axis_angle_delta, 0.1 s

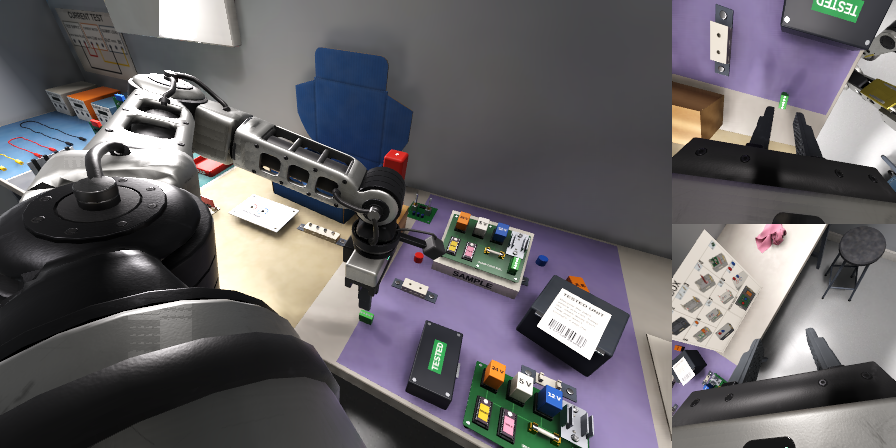R 368 -408 1246, 55 -22 -81, -37 -93 1, 60. L 315 317 905, 0 0 -100, -86 -52 0, 28. Base. Head 57 40. Camera 86 71 1344, 42 64 -64, 84 -55 0

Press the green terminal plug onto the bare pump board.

right position: 0.0 0.0 0.0
left position: 0.1 0.1 -0.2
base: 0.0 0.0 0.0
